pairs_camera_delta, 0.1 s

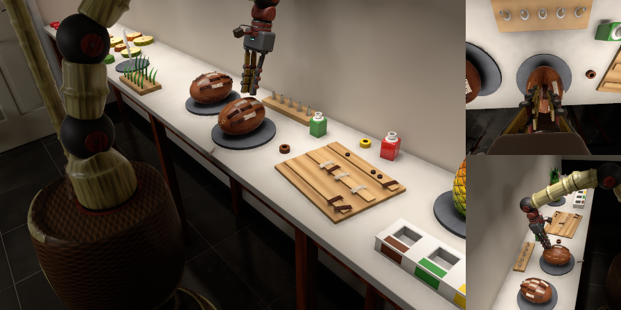R 57 -214 1237, -15 91 38, 58 39 -71, 18. Base. Camera 1510, -11 -83 -55

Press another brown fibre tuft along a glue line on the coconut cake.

position x=-6 y=-1 z=+9 rotation rx=+0.4 ry=-0.1 rz=+0.1 | base forward=+0 left=+0 turn_left=+0.0
